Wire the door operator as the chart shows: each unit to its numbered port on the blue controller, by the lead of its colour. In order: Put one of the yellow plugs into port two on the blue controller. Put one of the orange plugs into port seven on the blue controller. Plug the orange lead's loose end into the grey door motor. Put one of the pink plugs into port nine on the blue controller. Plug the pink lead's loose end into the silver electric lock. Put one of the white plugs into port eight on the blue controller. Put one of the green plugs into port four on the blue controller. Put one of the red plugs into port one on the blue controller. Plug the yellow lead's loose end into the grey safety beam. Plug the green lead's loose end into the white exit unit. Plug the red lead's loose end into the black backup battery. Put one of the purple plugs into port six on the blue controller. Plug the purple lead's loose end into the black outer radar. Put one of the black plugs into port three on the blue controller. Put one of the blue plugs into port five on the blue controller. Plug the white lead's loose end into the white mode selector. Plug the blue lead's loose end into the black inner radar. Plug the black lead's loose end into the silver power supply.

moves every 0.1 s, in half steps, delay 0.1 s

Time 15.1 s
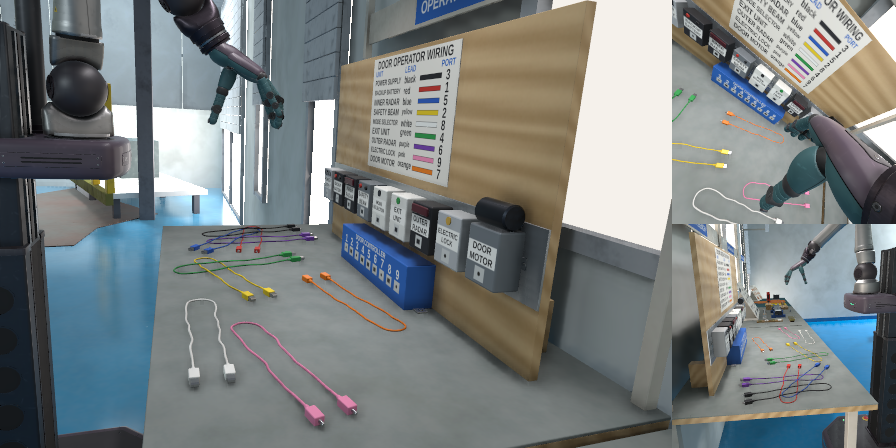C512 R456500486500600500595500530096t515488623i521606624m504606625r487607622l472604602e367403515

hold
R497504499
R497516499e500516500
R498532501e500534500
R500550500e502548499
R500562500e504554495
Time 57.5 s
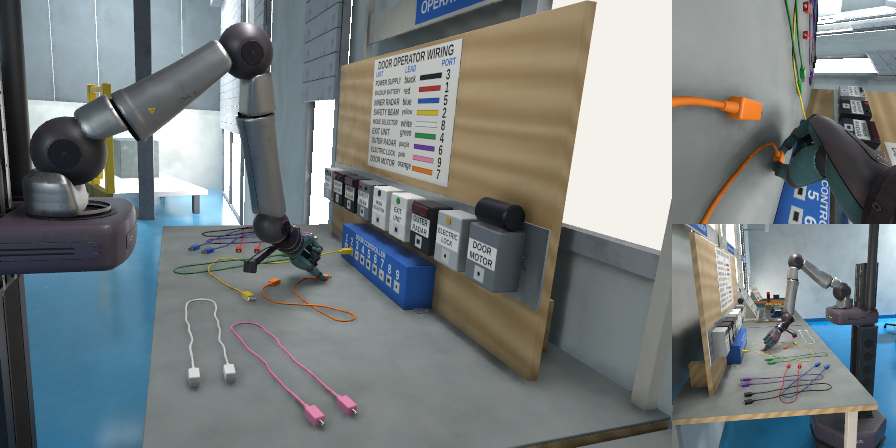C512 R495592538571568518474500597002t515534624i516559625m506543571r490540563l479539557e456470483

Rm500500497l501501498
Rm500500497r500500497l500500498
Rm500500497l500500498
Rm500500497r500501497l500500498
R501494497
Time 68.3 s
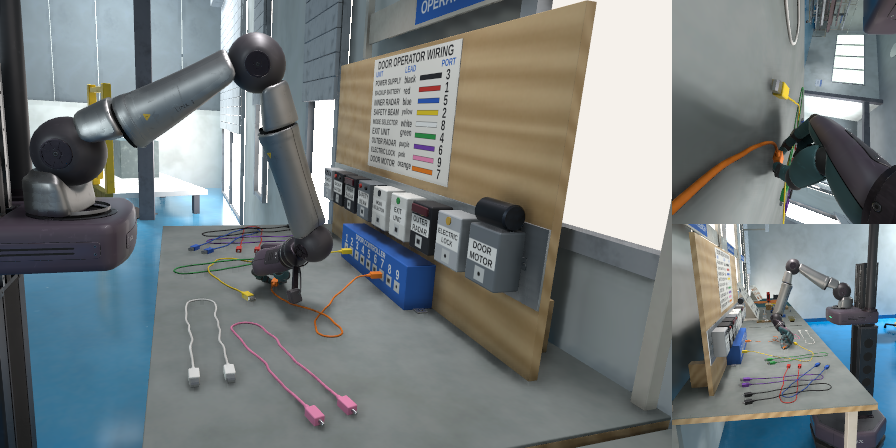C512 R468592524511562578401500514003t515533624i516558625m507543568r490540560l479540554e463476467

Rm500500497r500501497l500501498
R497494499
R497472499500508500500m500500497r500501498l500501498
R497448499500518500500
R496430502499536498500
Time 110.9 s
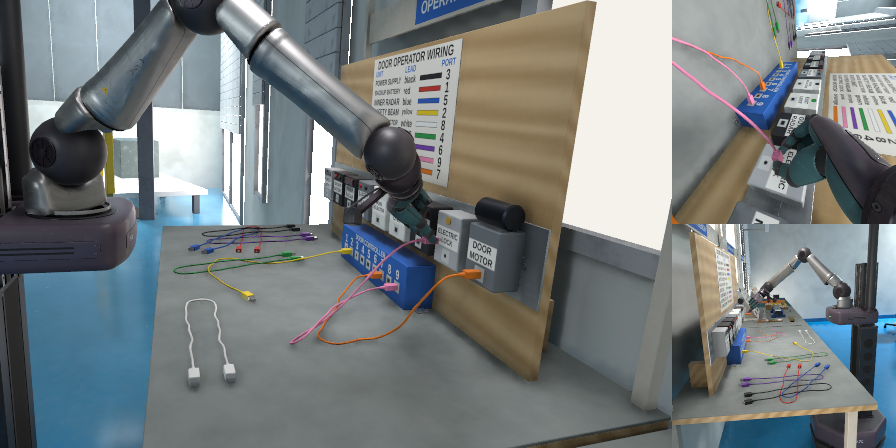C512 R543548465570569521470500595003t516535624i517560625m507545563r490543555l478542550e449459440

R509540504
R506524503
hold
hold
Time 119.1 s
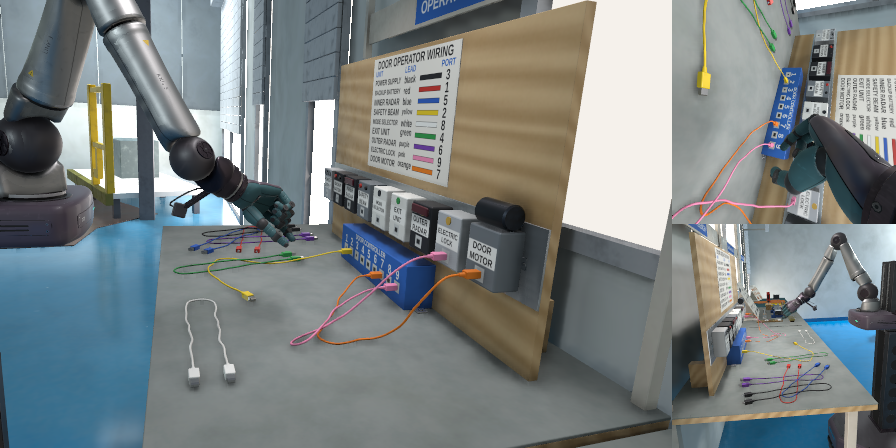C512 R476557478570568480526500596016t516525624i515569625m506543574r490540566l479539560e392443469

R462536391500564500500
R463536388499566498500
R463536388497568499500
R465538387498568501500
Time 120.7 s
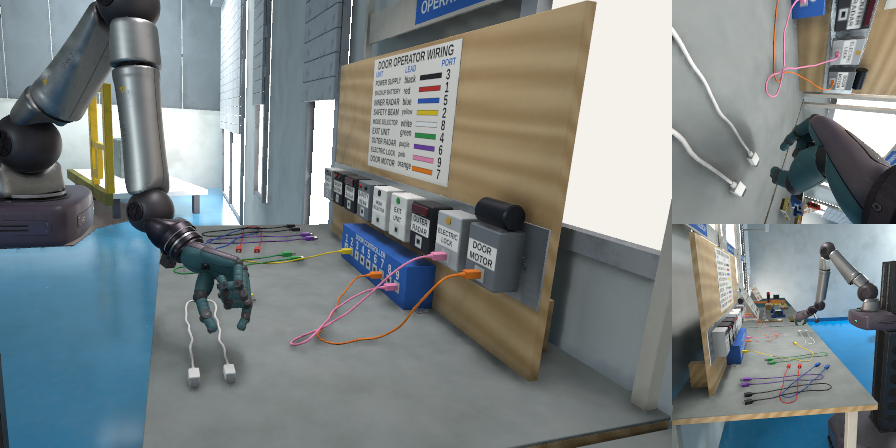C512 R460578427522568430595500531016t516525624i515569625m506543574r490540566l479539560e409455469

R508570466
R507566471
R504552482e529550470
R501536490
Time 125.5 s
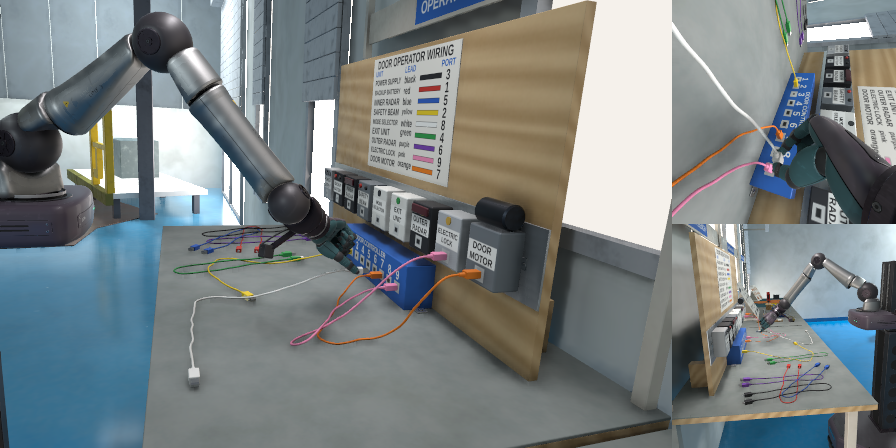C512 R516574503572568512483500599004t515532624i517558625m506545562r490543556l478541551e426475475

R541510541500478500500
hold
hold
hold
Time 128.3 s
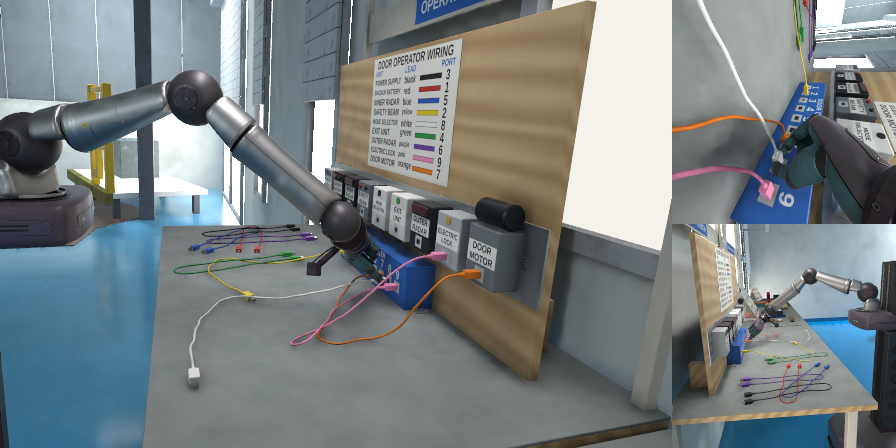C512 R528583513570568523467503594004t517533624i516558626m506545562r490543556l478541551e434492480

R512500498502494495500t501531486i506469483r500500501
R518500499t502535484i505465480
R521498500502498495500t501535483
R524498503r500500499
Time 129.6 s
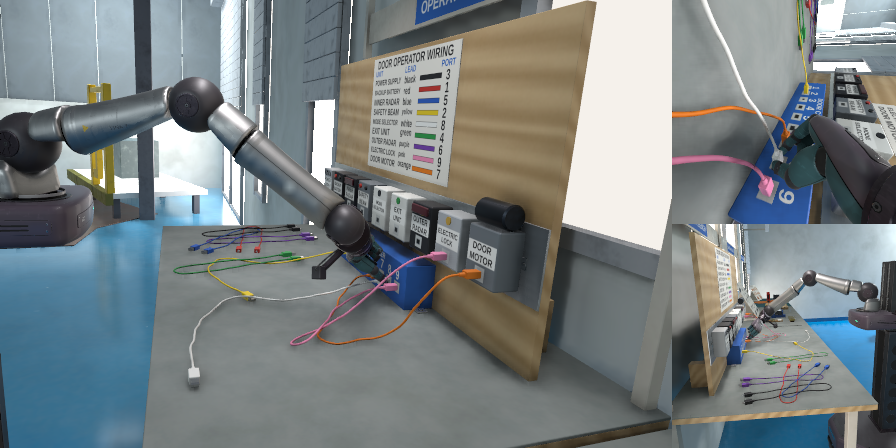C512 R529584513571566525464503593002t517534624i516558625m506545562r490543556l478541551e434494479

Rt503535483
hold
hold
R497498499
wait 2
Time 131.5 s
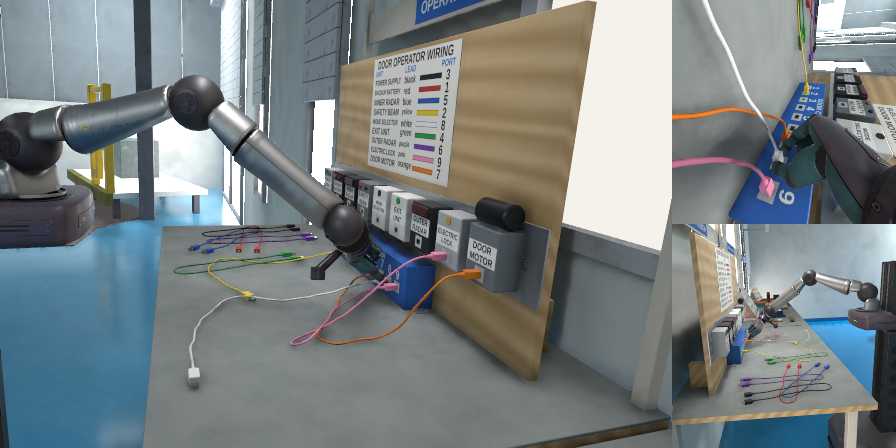C512 R529584513571566525465503593004t517533624i516560626m506545562r490543556l478541551e434494479

Rt500495500i500504500
Rt499491500i499509499m500500502r500499502l501498502
R498498501t499494500i499507499m500499507r500498506l500498505
Rm500499505r500498504l500499504
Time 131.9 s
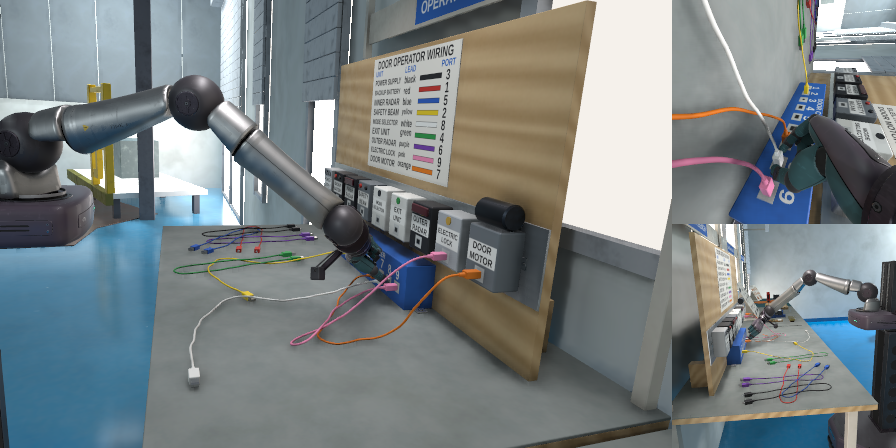C512 R529584513571566525465503593016t516525624i515568625m506544565r490542558l479540553e434494479

R496496502t499500500i500501500m500499507r500497504l500500503
R477484508500498500500m500500505r500498503
R454470521i500500501m500500505r500499503l500500502
R427460542500496500500r500500502
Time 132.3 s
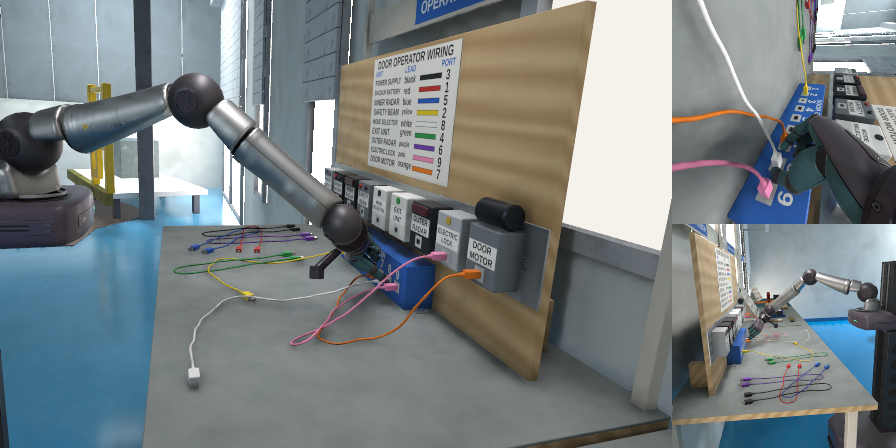C512 R527582514571566525464503593015t515525624i515567625m506543572r490539563l478539556e433490479

R411460565501494502500m500500502r500500502l500500502
R403466585499492503500
R398472597499490503500r500501501l501500502
R397478603499490503500r500501501e469438526
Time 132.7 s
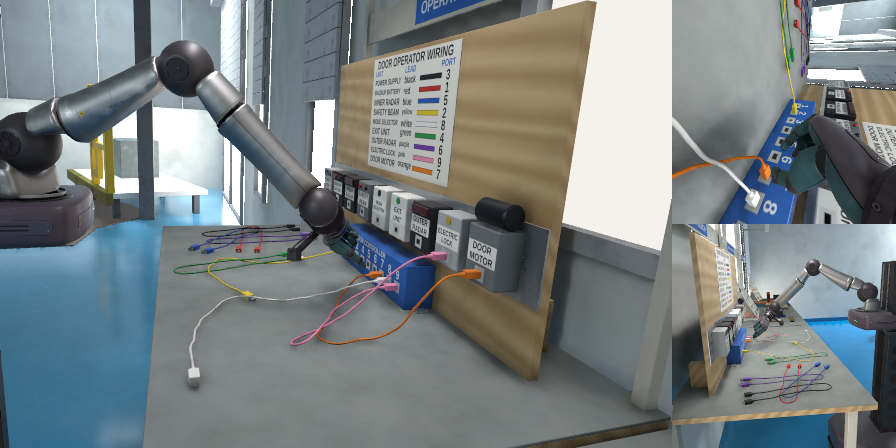C512 R512576526570566528461502592016t515525624i515569626m507543574r490539565l478539558e428476483

R396484605501490502500
R396488605502490504500
R397490607502490504500
R398494609500490504500
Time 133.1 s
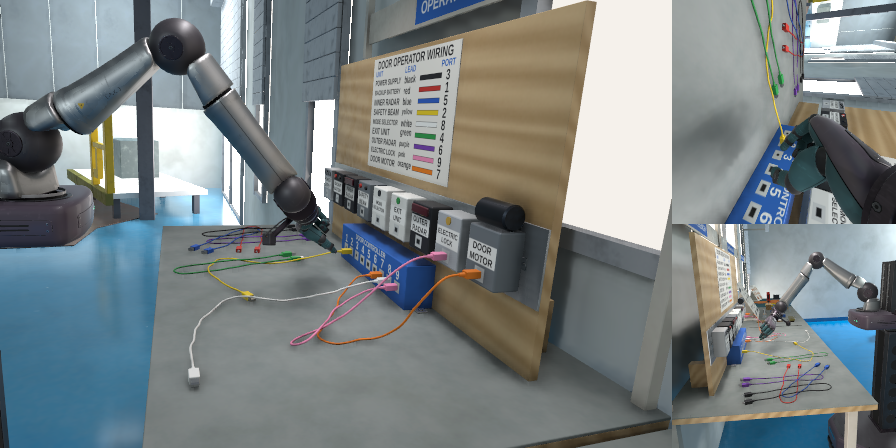C512 R495574544567567532456501590016t515525624i515569626m507543574r490540566l479539559e423467487

R400496608499490503500
R403502606499490503500e489486529
R409506600501490502500e494494526
R419516586501492502500
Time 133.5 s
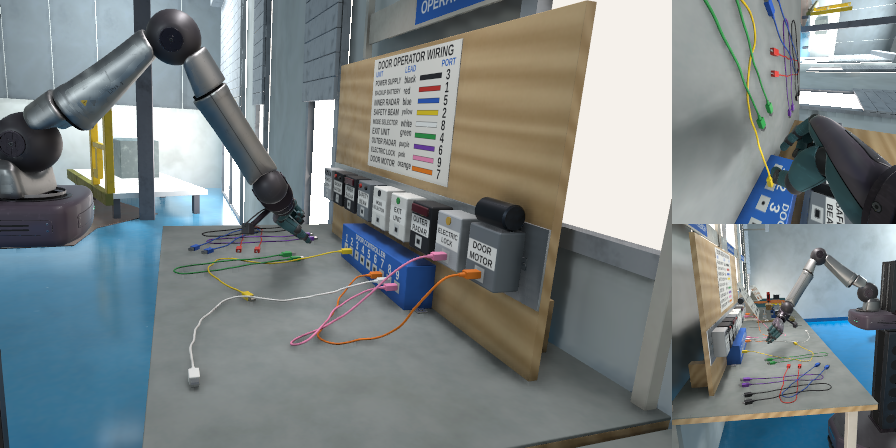C512 R479574562564568535451501587016t515525624i515569626m507543574r490540566l479539559e420464493

R434524571501494502500
R456522545
R478512522
hold
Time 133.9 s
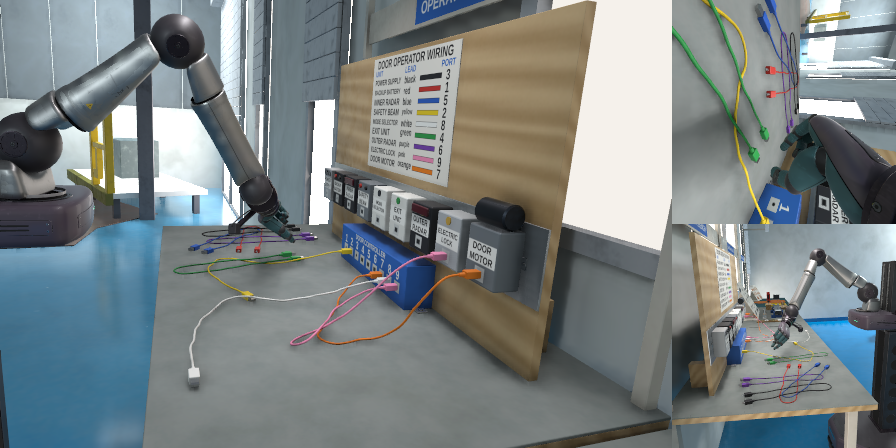C512 R471578572563569537449500586016t515525624i515569626m507543574r490540566l479539559e421466496

hold
hold
R511526508
R524554514
R528570517
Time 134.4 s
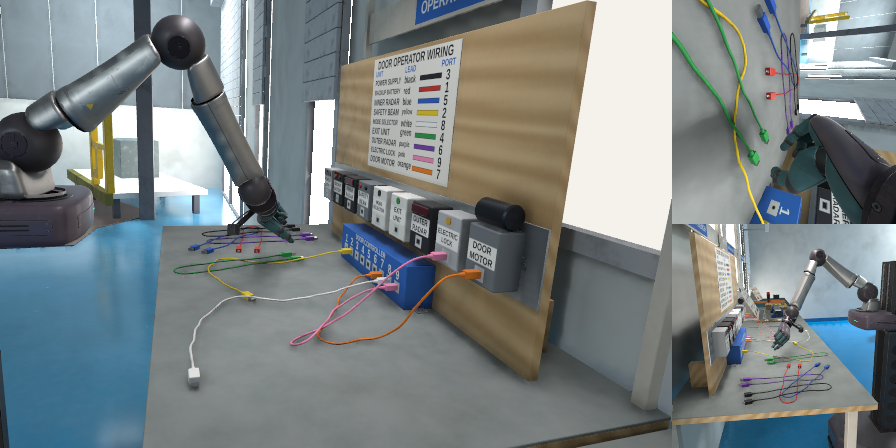C512 R471580573563568537449500586016t515525624i515569626m507543574r490540566l479539559e423469497

R522566515
R512550509
R506536503
hold
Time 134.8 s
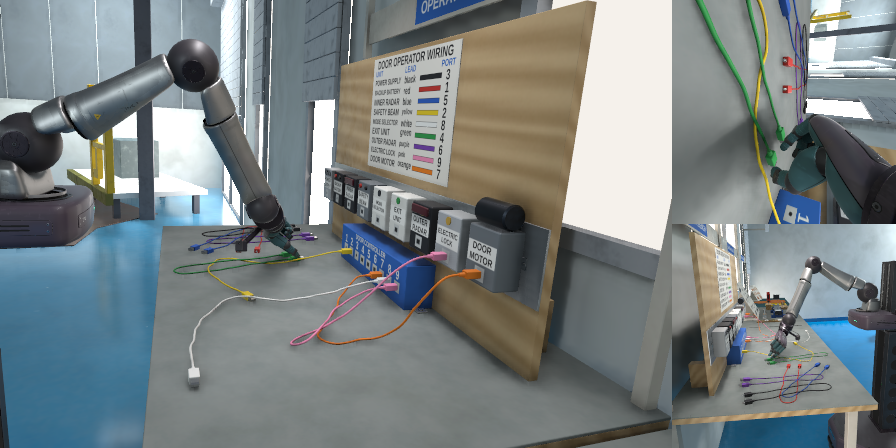C512 R475590575562569537449500586016t515525624i515569626m507543574r490540566l479539559e428478499

R502508499
hold
hold
hold
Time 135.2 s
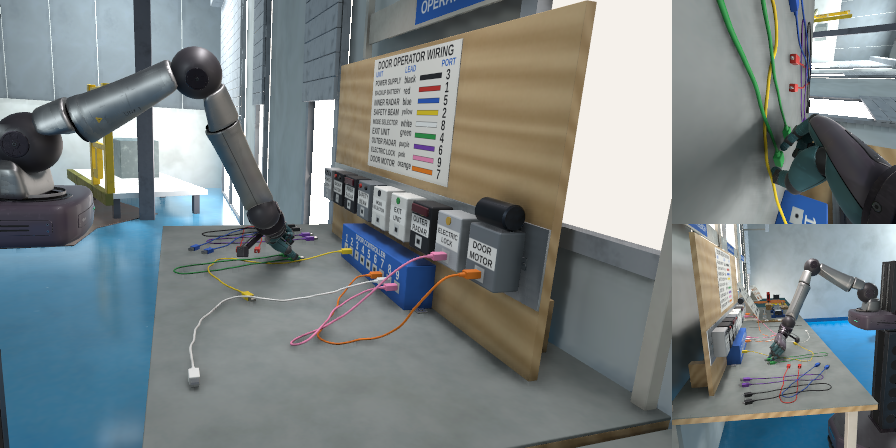C512 R475592576563568537449500586016t515525624i515569626m507543574r490540566l479539559e429479500

Rt500504500i500493499
hold
Ri500494500
Rt500503500i501496500
Rt500503500i501496500
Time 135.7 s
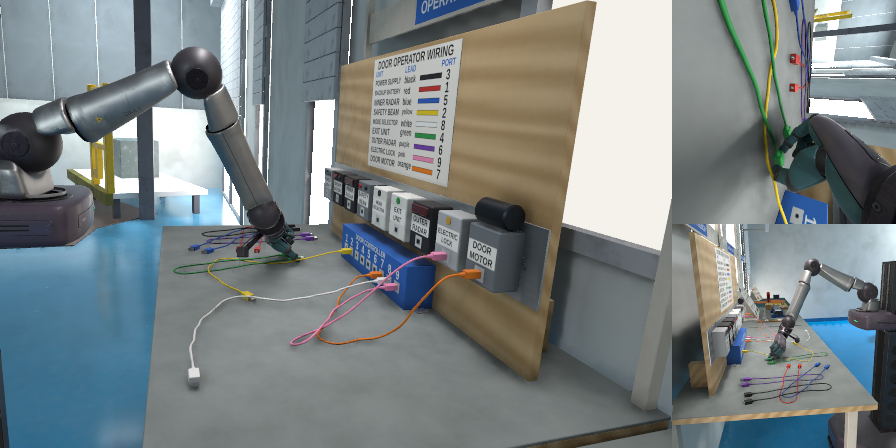C512 R475592576563568537449500586009t515529624i515562625m507543574r490540566l479539559e429479500

Rt500503500i501495500
Rt500504500i500495500
Rt500502500i500497499
Rt500509497i501491496m500500498r500500498l500500499
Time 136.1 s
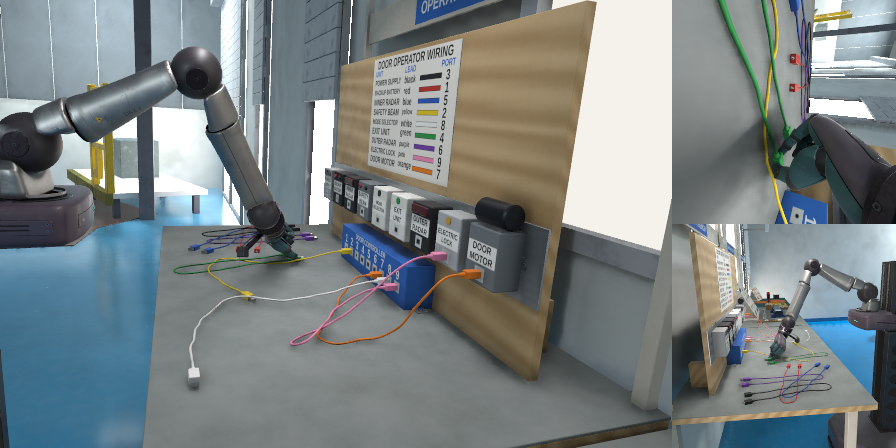C512 R475592576563568537449500586005t515531625i516559626m507543574r490540566l479539559e429479500

Rt501515495i502486494m500500497r500500497l500500497
Rt502517494i503485494m500500497
Ri503485494m500500497r500500497l501500497
Rm500500497r500500497
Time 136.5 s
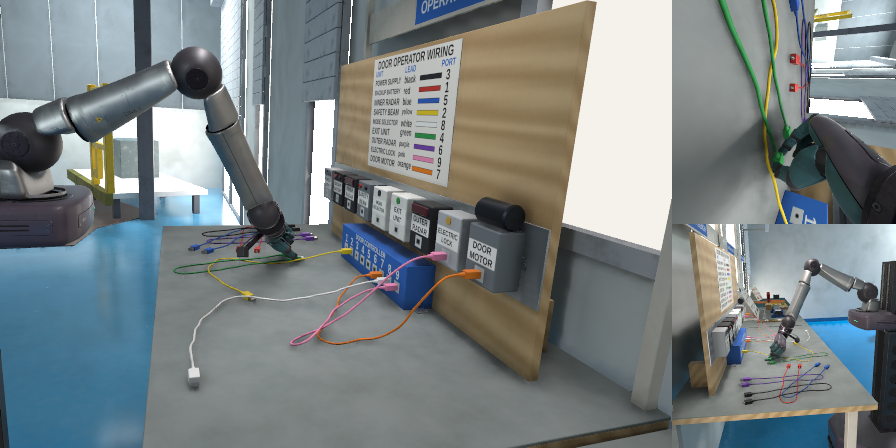C512 R475592576563568537449500586003t515532624i516558625m507543571r490540563l479540557e429479500

Ri502484494m500500497l501501498
Rm500500497r500500497l500500498
hold
Rm500500497r500501497l500500498
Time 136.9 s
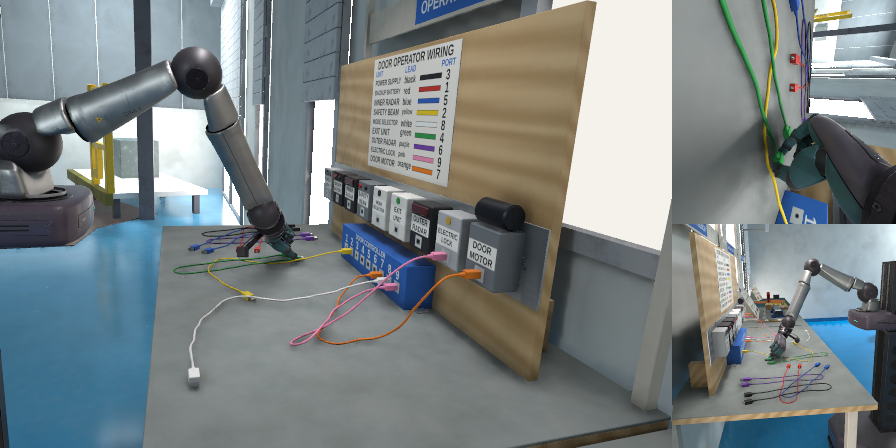C512 R475592576563568537449500586003t515533624i516558625m507544567r491540559l479540554e429479500

R503484494500502500500
R510458485500504500500m500500497l500501498
R530440467500508500500m500501498r499501499
R557434446500514500500
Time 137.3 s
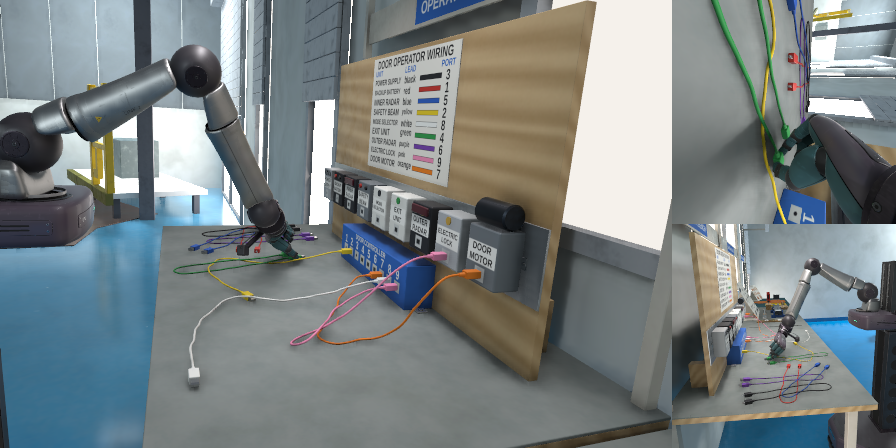C512 R477589574563569536450500586003t515533624i516558625m507544564r491541557l479541552e427475499

R582448425500518500500
R601464414500520500500m500501499r500501499l500501499e499494469
R611482411500522500500
R615498418500522500500
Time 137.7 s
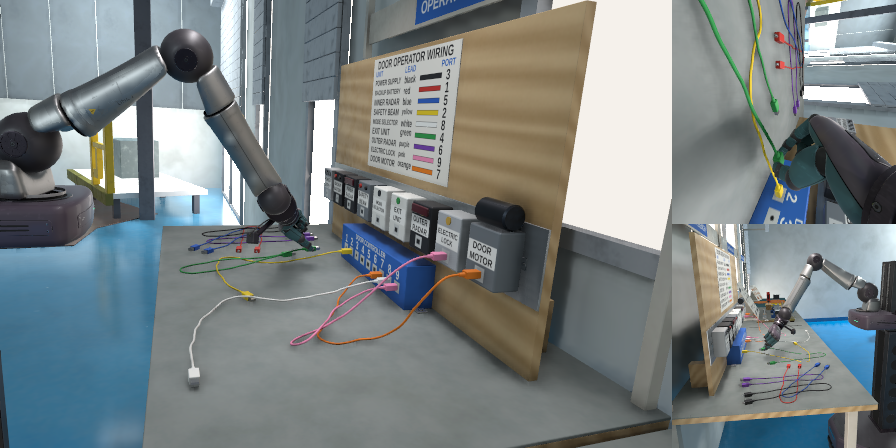C512 R490581562566569530459500591004t515533624i516558625m507545563r490542556l478541551e426472494

R609510433502520499500
R598520455501516497500
R573518475499510498500
R543512490499506498500
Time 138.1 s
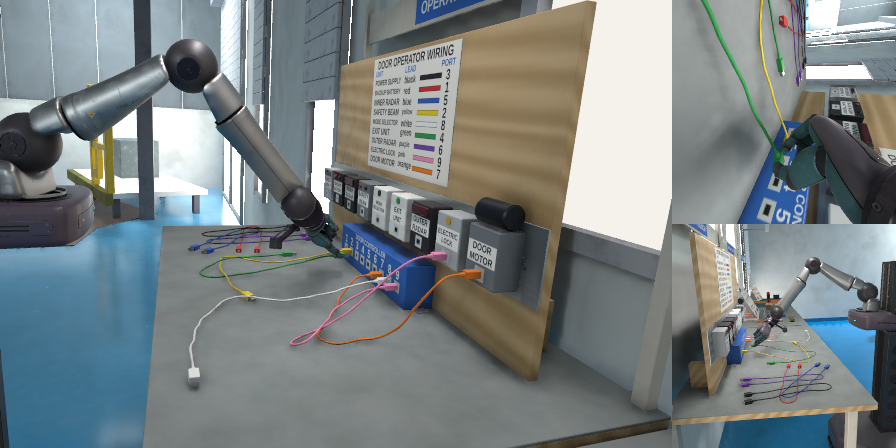C512 R508583552569568523468500595004t515533624i516558625m507545563r490542556l478542550e430480494

hold
hold
hold
hold
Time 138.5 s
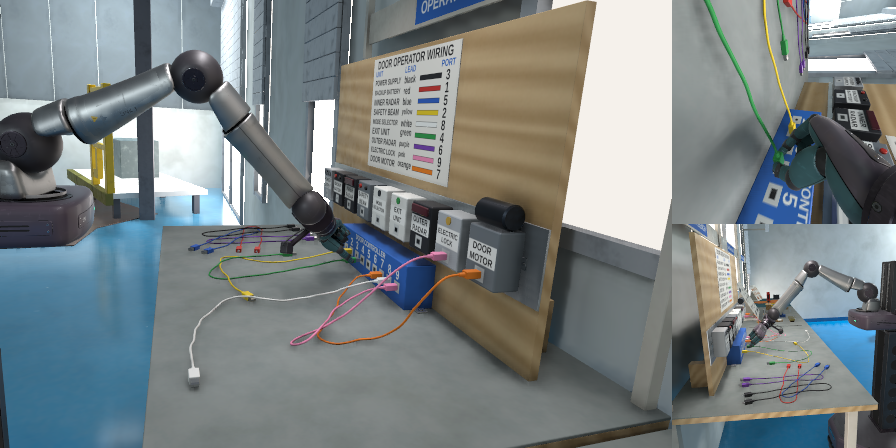C512 R512584551570568522470500595004t515533624i516558625m507545563r490542556l478542550e430481494

R499500498
R503500501
R506498503
R510498506503500501500
R510498506
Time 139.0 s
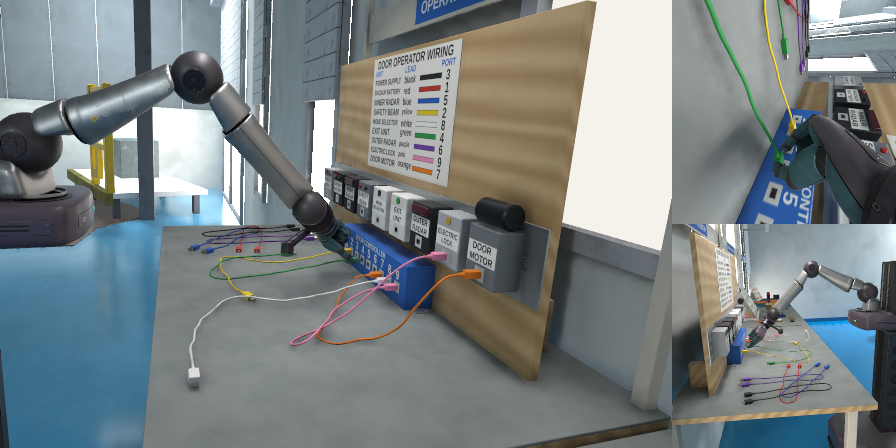C512 R513584551570568522470500595004t515533624i516558625m507545563r490542556l478542550e431482495

R512498505
R512498505500500500500
R511498503
hold
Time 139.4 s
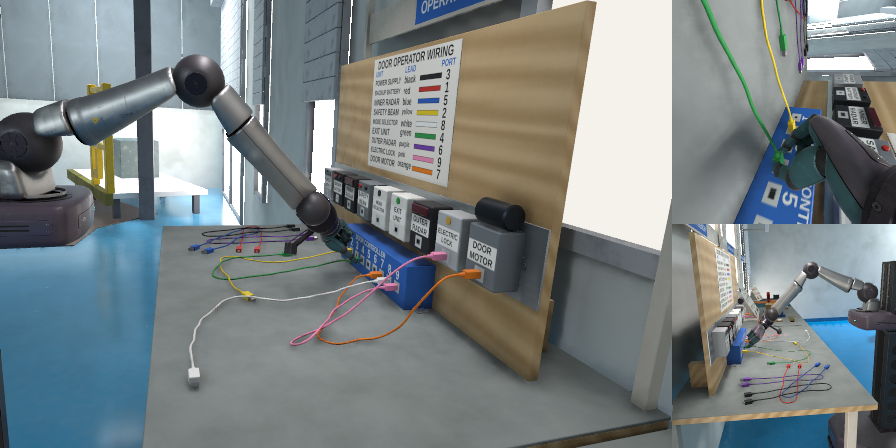C512 R515584552569568522470499595004t516533624i516558625m507545563r490542556l478542550e431483496

hold
hold
hold
R506498499t501519494i504480492r500501500l500500501
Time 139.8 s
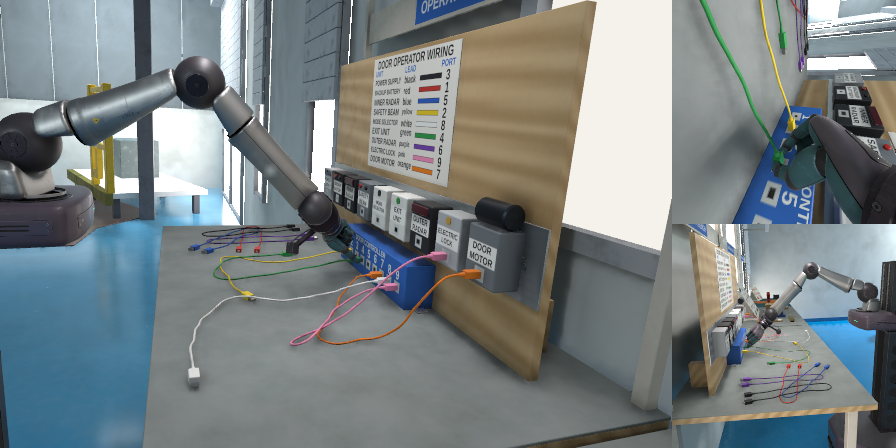C512 R515584553569569522470499595004t516533624i516558625m507545563r490542556l478542550e431484496

R513498499t502530487i506470484m500499501
R518498499t503534484i506466481
R522498502501498497500i503466480m499500500
R525498500t503534484
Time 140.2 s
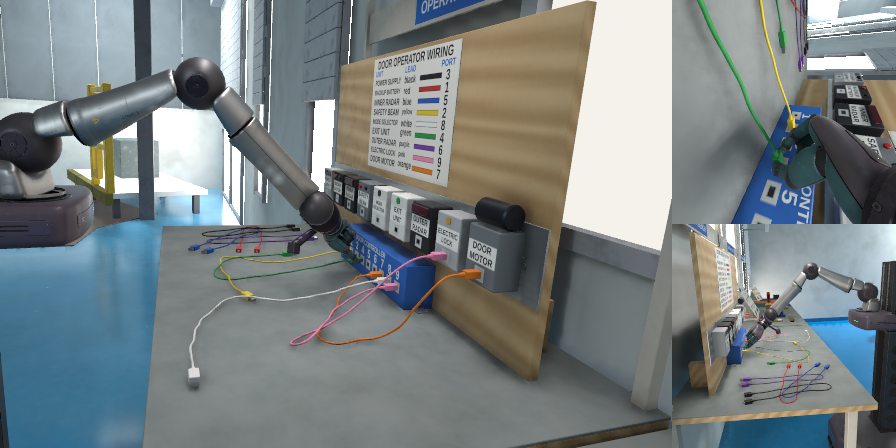C512 R516584553569569522470499595003t516533624i517557625m507545564r490543556l478542551e432485497

R528496501501500497500
R521498497
hold
hold
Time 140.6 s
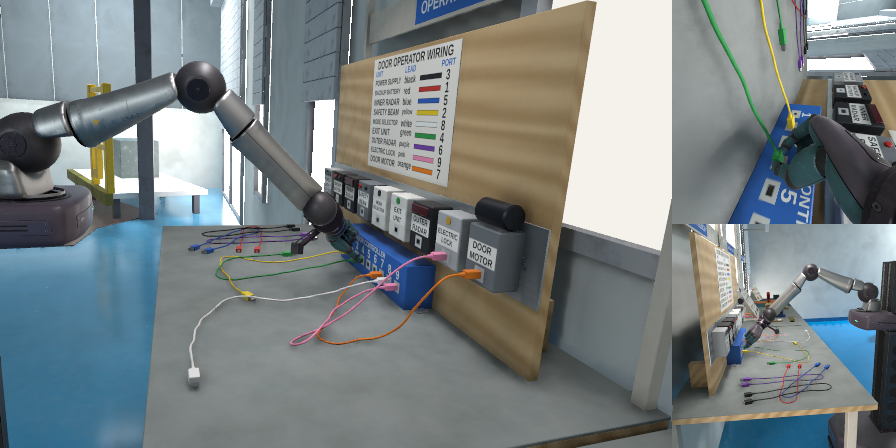C512 R518584553569569523469499595003t517534623i517558625m506545563r490543556l478542551e432486498

hold
R504498498
R489498497
R489498497
R491498496
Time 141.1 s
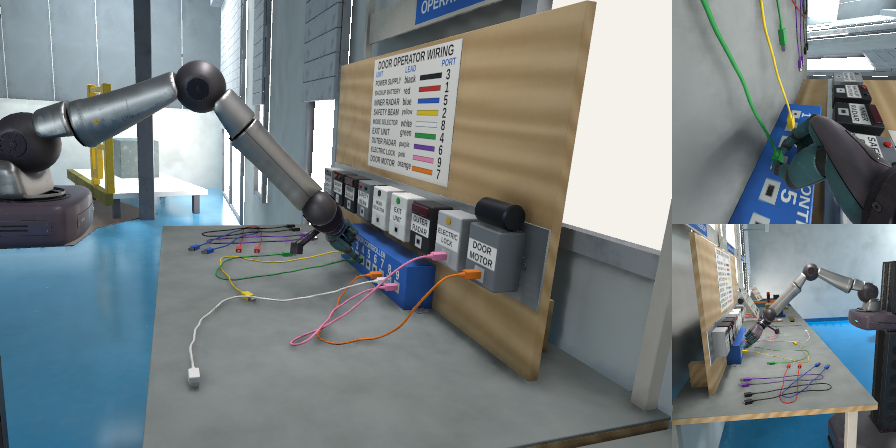C512 R517584553570568523469499595003t516534624i517558625m506545563r490543556l478542551e432485497

hold
Rt504534483m501500500
hold
hold
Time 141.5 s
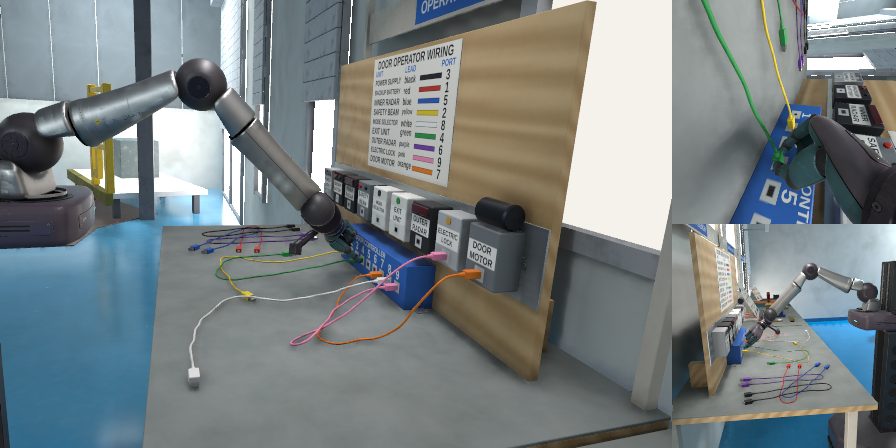C512 R517584553570568523470499595003t515534624i517558625m507545563r490543556l478542551e432484496

R497498499
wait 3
R497498499
hold
hold
Rt505535483i506466481
Rt504525490i504475488
Rt501508498i501492498
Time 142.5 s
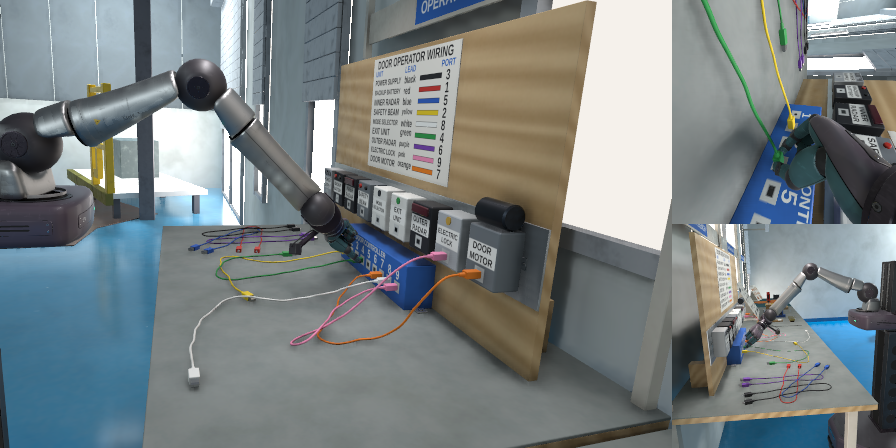C512 R517584553570568523470499595003t516533624i516558625m507545563r490543556l478542551e432485497

Rt500499500i500501500
R499498498t500497500i500503500
Rt500495500i500505500m500500501
Rt500493500i500509500m500501503r500500503l500500503
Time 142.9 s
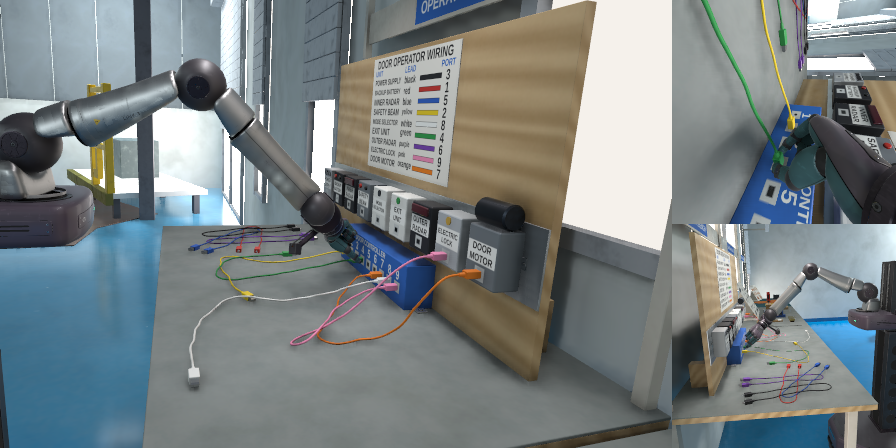C512 R517584553570568523470499595009t515530624i516561625m507545563r490543556l478542551e432485497

Ri499507500m500499507r500499504l501498505
Rt500497501m499500506r500498507l501497504
R494494497500502500500m499499505r500499504l501498504
R475476491500506500500t500501500r500500503l500499504
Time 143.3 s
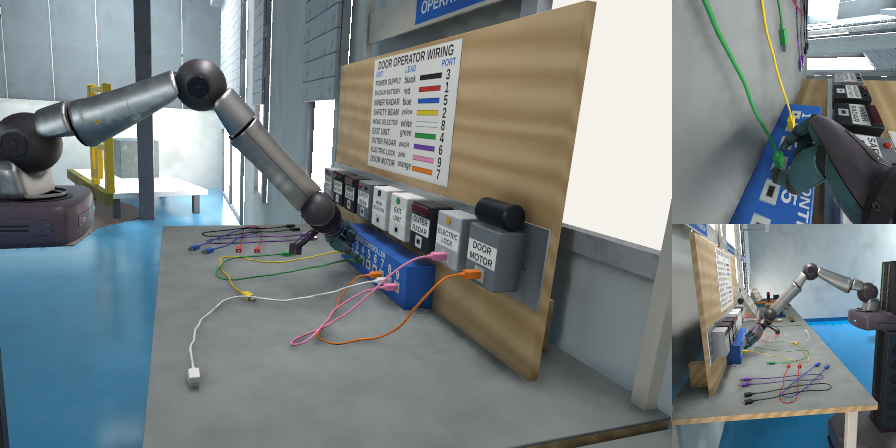C512 R517584553570568523470499595017t515524625i515569625m506545570r490541563l479539557e432485497

R454458487500516500500m500500502r500500502l500500502
R437448485500528500500m500500502l500500502
R427450483500540500500m500500502r500499502
R420460483498544501500e450418496
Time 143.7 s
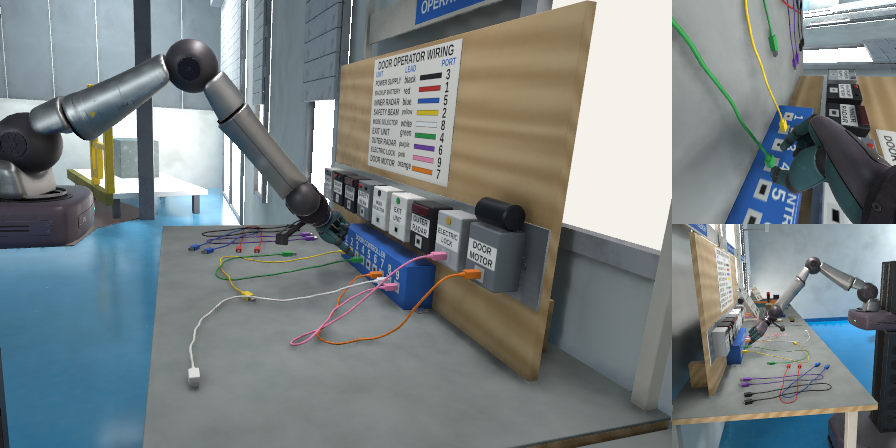C512 R509577550573567513483499599016t515526624i515569626m506544573r490541565l478539560e426473492

R418470484497546504500m500500501e442420544
R421476482496546502500m500500501e432424588
R423476481498544501500e428434601
R426476477499540498500
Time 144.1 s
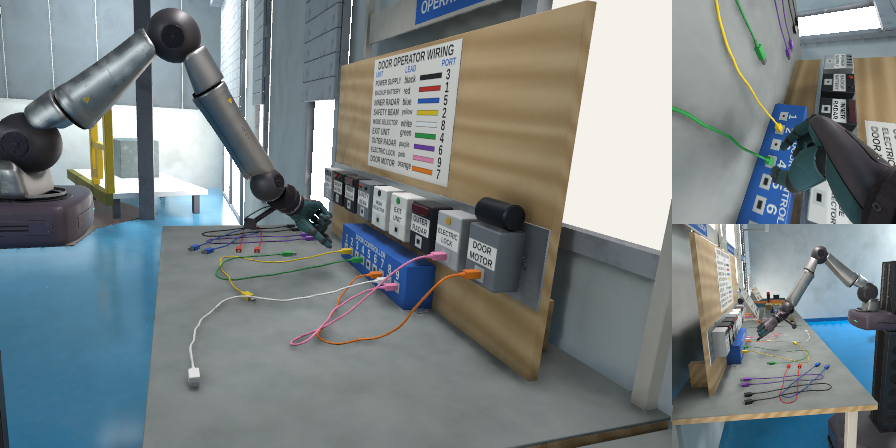C512 R495572547572569494508500600016t515526624i515569625m506544574r490540566l478539560e416460502

R443480479499530498500
hold
hold
hold
